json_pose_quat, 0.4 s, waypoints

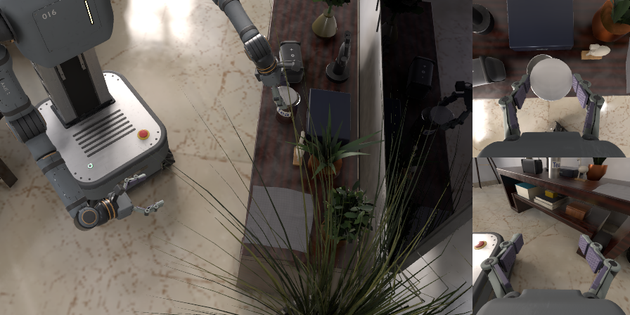R 444 -10 420, 4 96 -28, 100 -4 0, 100. L 477 495 565, 33 32 -89, 70 -71 0, 77. Camera 1077 -235 1810, -36 32 -88, 61 79 4
{"right": {"position": [0.444, -0.010, 0.420], "rotation": [0.417, -0.577, -0.553, -0.433], "gripper": 0.100}, "left": {"position": [0.477, 0.495, 0.565], "rotation": [0.087, -0.900, -0.368, -0.217], "gripper": 0.077}}

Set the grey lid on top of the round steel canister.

{"right": {"rotation": [0.417, -0.576, -0.553, -0.434]}, "left": {"position": [0.481, 0.522, 0.561], "rotation": [0.085, -0.902, -0.364, -0.217], "gripper": 0.059}}
